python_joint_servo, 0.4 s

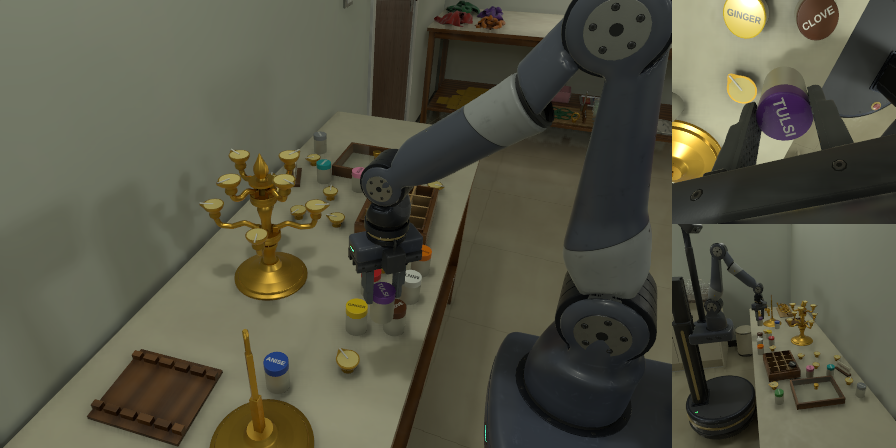R joints 11 19 112 0 49 44, 374 -62 150, -1 0 -100, -82 -57 0, 41. Torso joints 507. Base. Camera 263 566 729, 24 -79 -57, -96 -29 0
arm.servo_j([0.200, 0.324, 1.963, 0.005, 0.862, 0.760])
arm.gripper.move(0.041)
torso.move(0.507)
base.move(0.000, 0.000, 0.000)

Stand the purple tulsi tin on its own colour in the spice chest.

arm.servo_j([0.514, 0.421, 1.827, -0.001, 0.901, 0.449])
arm.gripper.move(0.033)
